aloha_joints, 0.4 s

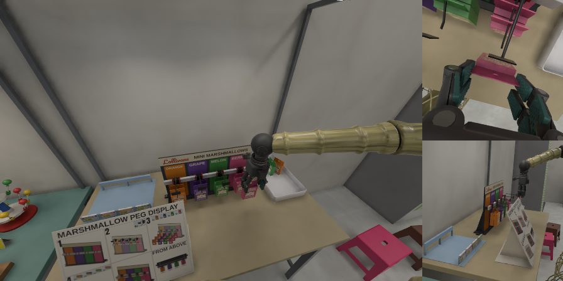R joints 121 52 57 128 -80 -72 56, 571 -194 228, 0 1 -100, 23 -97 -1, 69. Torso joints 672. Base. Camera 139 -1 761, 84 0 -55, 0 -100 0
[2.104, 0.909, 0.993, 2.242, -1.399, -1.263, 0.978, 0.61, 0.672, 0.000, 0.000, 0.000]

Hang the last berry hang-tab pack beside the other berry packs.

[2.032, 0.877, 0.976, 2.192, -1.447, -1.220, 0.974, 0.60, 0.672, 0.000, 0.000, 0.000]
